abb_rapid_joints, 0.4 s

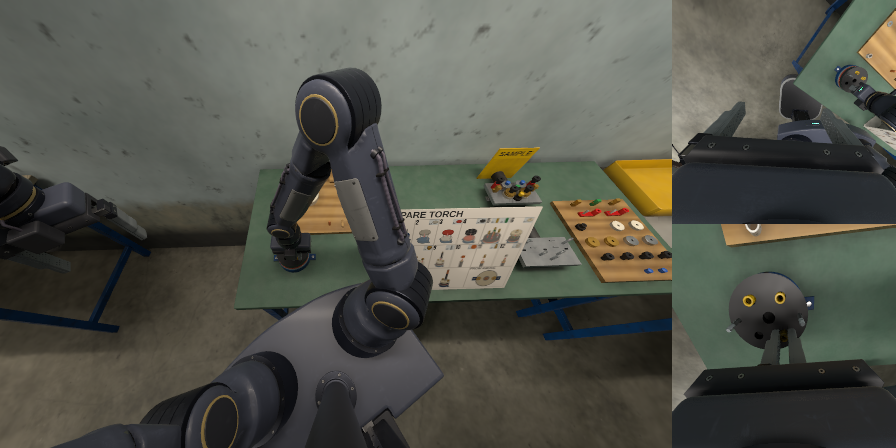R joints -27 44 -6 123 -36 25 86, 344 -76 78, 0 0 -100, -49 -87 0, 11. L joints -14 4 1 92 -19 89 16, 384 226 409, 0 0 -100, 0 -100 0, 110. Torso joints 587. Base. Head -32 59. Camera 30 -35 765, 44 -27 -86, -52 -85 0
T_ROB_R: MoveAbsJ [-26.5,43.6,-5.8,123.5,-36.4,25.1,86.3], vmax, fine, tool0;
T_ROB_R: g_MoveTo 10.9;
T_ROB_L: MoveAbsJ [-13.8,3.9,1.0,92.2,-19.4,89.3,16.0], vmax, fine, tool0;
T_ROB_L: g_MoveTo 110.0;
Set_torso [587.1];
Set_base [0.0,0.0,0.0];
Set_head [-31.6,58.9];

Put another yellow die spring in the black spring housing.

T_ROB_R: MoveAbsJ [-26.5,43.8,-5.9,123.4,-36.5,24.9,86.3], vmax, fine, tool0;
T_ROB_R: g_MoveTo 25.9;
Set_base [0.1,-0.1,0.0];
Set_head [-31.5,58.9];
